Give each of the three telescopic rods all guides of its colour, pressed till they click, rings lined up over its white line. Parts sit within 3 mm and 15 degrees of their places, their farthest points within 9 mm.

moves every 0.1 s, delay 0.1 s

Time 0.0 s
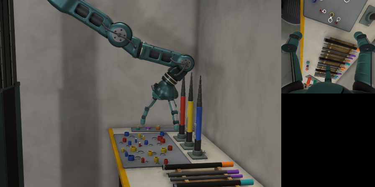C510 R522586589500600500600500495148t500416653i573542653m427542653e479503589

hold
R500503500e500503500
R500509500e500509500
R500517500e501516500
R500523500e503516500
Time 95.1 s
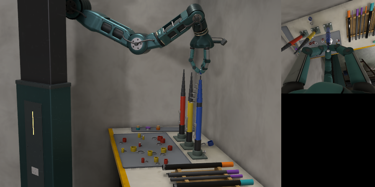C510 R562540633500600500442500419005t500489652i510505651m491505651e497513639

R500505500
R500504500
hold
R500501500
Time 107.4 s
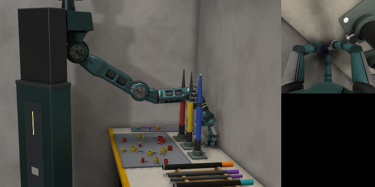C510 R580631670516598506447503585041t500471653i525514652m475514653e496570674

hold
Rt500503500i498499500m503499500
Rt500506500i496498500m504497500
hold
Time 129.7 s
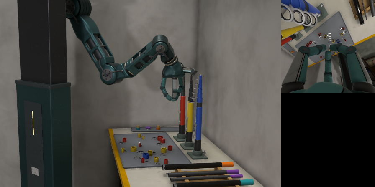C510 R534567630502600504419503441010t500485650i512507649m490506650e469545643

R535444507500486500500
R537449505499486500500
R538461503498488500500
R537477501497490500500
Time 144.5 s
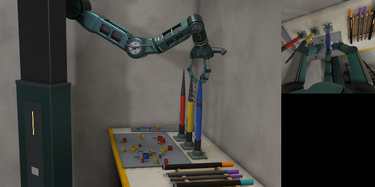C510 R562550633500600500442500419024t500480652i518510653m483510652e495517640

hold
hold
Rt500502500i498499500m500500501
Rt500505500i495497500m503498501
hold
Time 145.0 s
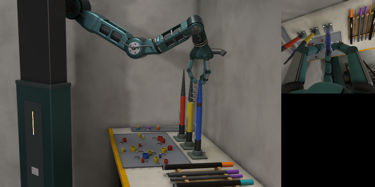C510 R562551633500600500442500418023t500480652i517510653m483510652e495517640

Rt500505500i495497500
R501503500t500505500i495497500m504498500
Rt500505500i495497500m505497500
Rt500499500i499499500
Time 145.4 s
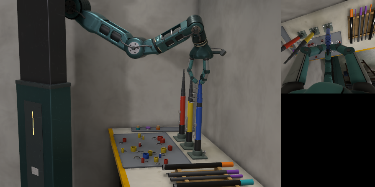C510 R562551633500600500442500418014t500486653i512507653m484509653e495517640

Rt500499499m506497499
Rm506496499
hold
Rm505497500
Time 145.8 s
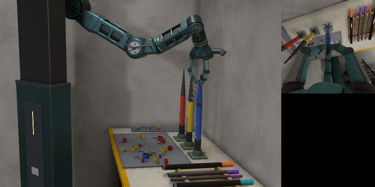C510 R562550633500600500442500418012t500485652i512507654m487507653e495517640

Rt500508497i488493493m511494494
Rt500517491i476486484m522487485
Rt500525485i468481474m529483475
Rm528484477
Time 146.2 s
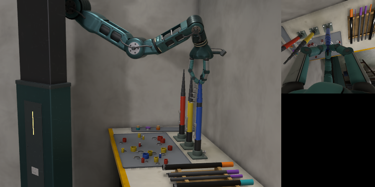C510 R562551633500600500442500418007t500487651i510506652m491505652e495517640

Rt500522486
Ri470483476
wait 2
R501501500
R501499500
R501497501
R501495501
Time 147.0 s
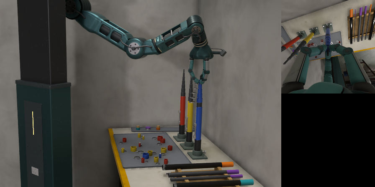C510 R562551633500600500442500418006t500488651i510506652m491505651e495518640

R501494500
R501492500
R501490501
R501489501
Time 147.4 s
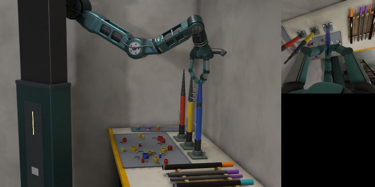C510 R562550633499600500442499419006t500488651i510506652m491505652e495517640

hold
hold
R501488500
R501487500
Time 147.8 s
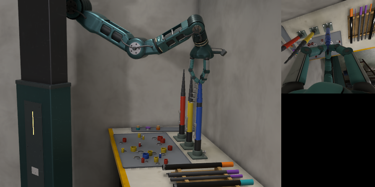C510 R562550633499600500442499419006t500488651i510506652m491505652e495517640

R500486500
R500486501
hold
Rt500517489
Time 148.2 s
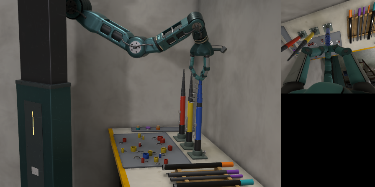C510 R562547633500600500442499418000t500492649i506503651m492505651e495516639

hold
R499495501
R499495501501500499500i475485478m526485478
Rt500509494i483490486m518490486
Rt500494500i502501497m500500496
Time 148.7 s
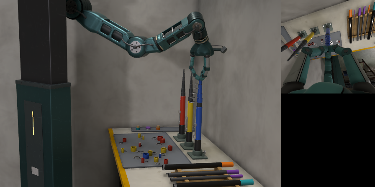C510 R562547633499600500442500418000t500492649i506503651m492505651e495516639

Rt500483503i515509501m487508501
Rt500482503i518511502m484509501
Rt500486503i517510503m484509503
Rt500495501i508505501m493504501
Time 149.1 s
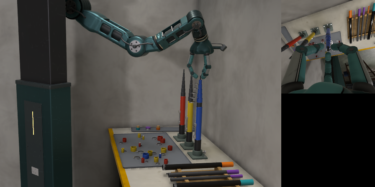C510 R562546633501600500442500418029t500476652i519511651m481511651e496515639

Ri502501501m498501501
hold
R499500500500503500500
R499500500500506500500
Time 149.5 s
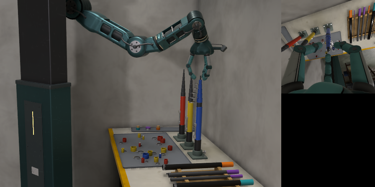C510 R562546633500600500442500419038t500473652i523514653m476514653e496516639

R500500501500510499500
R500501501499515498500
R499503500498519497500
R498505501498521495500
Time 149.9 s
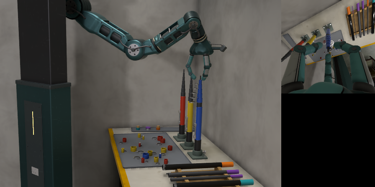C510 R562547633502600499428501431037t500473652i523513653m476514653e494519640

R498508502497520493500
R498511502495518491500
R498516502494513490500
R498519502493508489500
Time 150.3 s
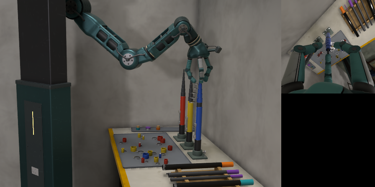C510 R562550633513599492412508454037t500473652i523513653m476514653e487530645

R497520502492505489500
R497520502492504489500
R498521502492502490500
R498521501492501491500
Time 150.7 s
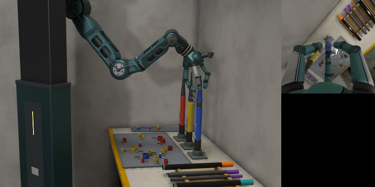C510 R561559634528594480410518459037t500473652i523513653m476514653e477542652

R498521501493499492500
R498520501495499493500
R499520500498498496500
R500519500
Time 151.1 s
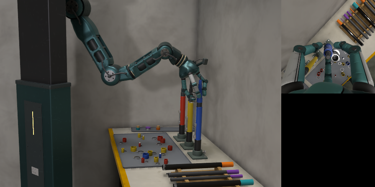C510 R561568634538588472413524457037t500473652i523513653m476514653e466549656

R500516500500498500500
R500511500500497500500
R500508499500496500500
R499507500500496500500
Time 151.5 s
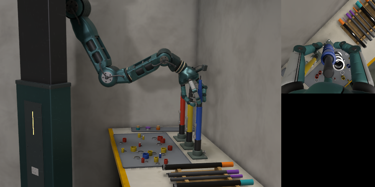C510 R561574634539588473415524453037t500473652i523513653m476514653e463551656

R499505500500497500500
R500503500500498500500
hold
R500500500
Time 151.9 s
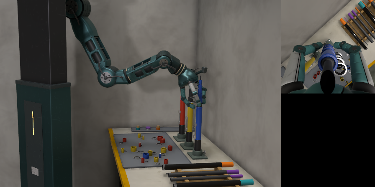C510 R561576634540588475417524450037t500473652i523513653m476514653e462551655

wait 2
Rt500505500i495497500m505497500
hold
Rt500505500i495497500m505497500
Rt500505500i495497500m505497500
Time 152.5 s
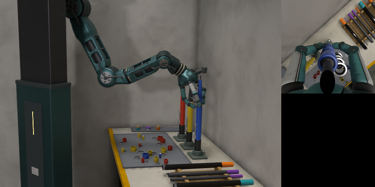C510 R561576634540588475417524450029t500477652i519511653m480511653e462551655

Rt500505500i495497500m505497500
Rt500505500i499499499m505497499
Rt500502499i495497498m504498498
Rt500507496i489494494m510494494
Rt500511494i483490491m514492492
Rt500509496i487492493m511494495
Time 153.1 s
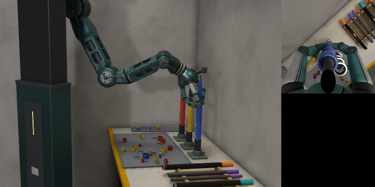C510 R561576634540588475417524450021t500481652i517510653m485509652e462551655

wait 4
R501500500
hold
Rt500510496i487491493m510494495
Rt500509496i488492493m509495495
Rt500510495i486491492m511494494
R501499500t500512494i484489491m513492493
R501497500t500513494i483489490m514492492
R501495500i483489490
R501492500i483489490
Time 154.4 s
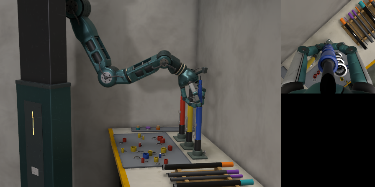C510 R561576634540588475417523450020t500481652i516509653m485509652e463551655

R501490500i483489490
R501489500i483489490m514492493
R501487500i483488490
R501486500i483488490
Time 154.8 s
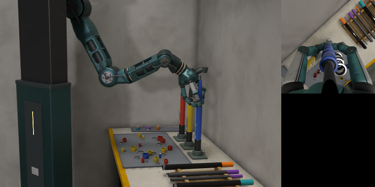C510 R561576634538589475416522450019t500481652i516509653m486508652e463551655

R501484499t500512494i483490490m515492491
R501483499
R501482499
R500485500
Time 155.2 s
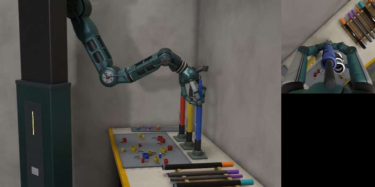C510 R561573634539589475416523450019t500482652i516509653m485508652e464550655

R500493500
R500496500
hold
hold
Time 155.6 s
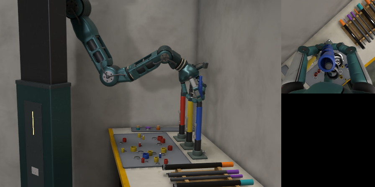C510 R561571634539589475417523450018t500482652i515509652m486508651e465550655

R500499500t500510495i486492492m513492493
R500503500t500508497i490494495m509494496
R500505500t500503499i496498499m503498499
R500507500t500499500i501500500m499500500
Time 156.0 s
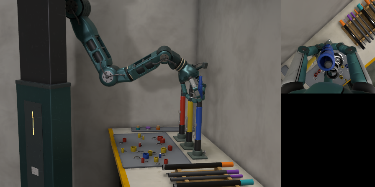C510 R561571634540588475417524450018t500481652i516509653m486508651e464550655

R500509500m498501500
R500511500t500499499i501500499
R500511500
R499508500t500498500i502501500m498501501
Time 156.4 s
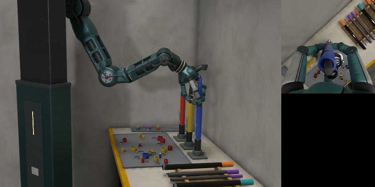C510 R561574634541588475417524450022t500480652i517510653m484509651e464550655

R499505500t500495501i507504500m494504501
Rt500495501i507504500m492504501
Rt500496500m492504501
Rt500498500i501501500m497502501
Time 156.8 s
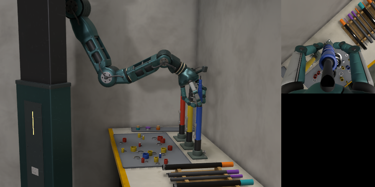C510 R561575634541588475417524450034t500475653i523513652m478513652e463551655

hold
hold
hold
hold
R500499500500501500500t500494500i505503500m496502500
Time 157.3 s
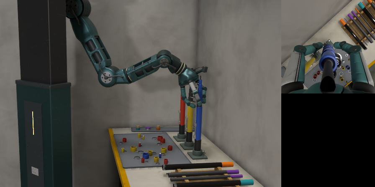C510 R561575634540588475417524450037t500474652i523513652m476514653e463551655

R500497501500502500500
R500494501500504500500
R500491501500505500500m498501500
R500488501500505501500
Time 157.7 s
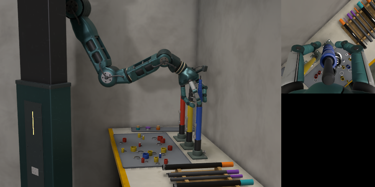C510 R561574634540588474415524453046t500468652i527516652m473516653e463551656

R499485501501504502500
R499480501502503502500
R498478502503502503500
R497477502503500505500
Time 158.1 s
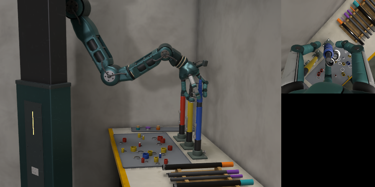C510 R561567634536589473412523458048t500468652i528516653m472516653e466549656

R497477502504497506500
R499478500506494508500
R501481497508491511500t500503500i497499500m503498500
R503483496508488513500t500508500i493496500m508495500
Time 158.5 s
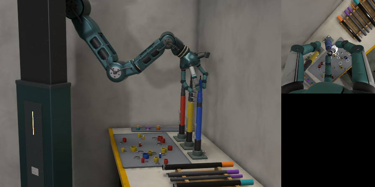C510 R559558635529594480412518456048t500468652i528516653m472516653e474544653

R504485495507486513500t500507500i495497500m505497500
R505487496506485512500t500504499i494497498m506497498
R506489496505485511500t500501500i498499500m502499500
R505493497504486510500t500504500i496498500m501499499
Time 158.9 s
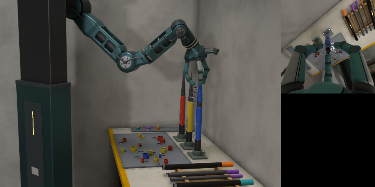C510 R561552634513599494420507440034t500475652i523513652m478513653e486531645

R505497498503487508500m501500500
R504499499502490505500t500504500i496498500
R503500499501494503500t500501499i498499499m507496498
Rt500503498i494497497m512493495
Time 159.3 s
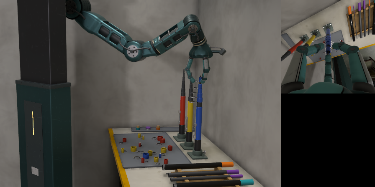C510 R562550633501600500432501426031t500479652i519511652m475514654e493520640

Rt500505497i492495495m516491493
hold
Rt500504499i495497498m515491494
hold
